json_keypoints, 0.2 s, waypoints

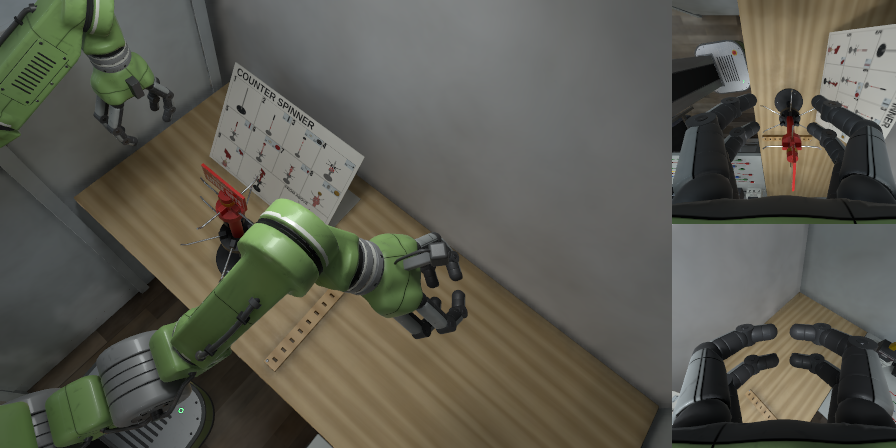R 549 -567 1400, 47 -67 -58, -82 -57 0, 11, tips 19 -14 130, 18 14 130, -18 14 131, -18 -14 131. L 578 42 1250, -1 -2 -100, 99 -15 -1, 60, tips 19 38 147, 18 -38 147, -18 -38 146, -18 38 147. Base. Camera 306 -495 1938, 40 17 -90, 54 -84 8
{"right": {"points": [492.6, -486.5, 1469.4, 561.4, -558.1, 1400.3, 535.7, -576.0, 1400.4], "thumb": [19.0, -13.6, 130.5], "index": [18.4, 13.8, 130.2], "middle": [-18.4, 13.5, 130.6], "ring": [-18.4, -13.9, 130.8]}, "left": {"points": [578.7, 44.7, 1370.2, 617.3, 36.2, 1250.0, 537.9, 48.6, 1250.5], "thumb": [18.5, 38.0, 146.7], "index": [18.4, -38.4, 146.8], "middle": [-18.4, -37.8, 146.3], "ring": [-18.4, 37.5, 146.7]}, "base": [0.0, 0.0, 0.000]}

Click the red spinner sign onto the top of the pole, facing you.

{"done": true}
